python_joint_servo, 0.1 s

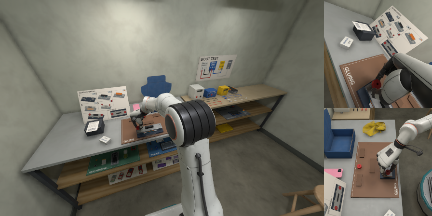R joints -7 19 100 22 37 -59, 682 162 78, -1 0 -100, 82 57 -1, 13, tips 21 43 176, 21 91 178, 10 64 89, -14 61 80, -31 59 72. Torso joints 391. Camera 28 135 677, 81 -21 -55, -25 -97 0
arm.servo_j([-0.130, 0.329, 1.741, 0.378, 0.646, -1.032])
arm.gripper.move(0.013)
arm.move_thumb(0.021, 0.043, 0.176)
arm.move_index(0.021, 0.091, 0.178)
arm.move_middle(0.010, 0.064, 0.089)
arm.move_ring(-0.014, 0.061, 0.080)
arm.move_little(-0.031, 0.059, 0.072)
torso.move(0.391)

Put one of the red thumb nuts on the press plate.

arm.servo_j([-0.130, 0.332, 1.747, 0.389, 0.637, -1.038])
arm.gripper.move(0.000)
arm.move_thumb(0.022, 0.054, 0.174)
arm.move_index(0.023, 0.082, 0.176)
arm.move_ring(-0.015, 0.061, 0.080)
arm.move_little(-0.030, 0.059, 0.073)
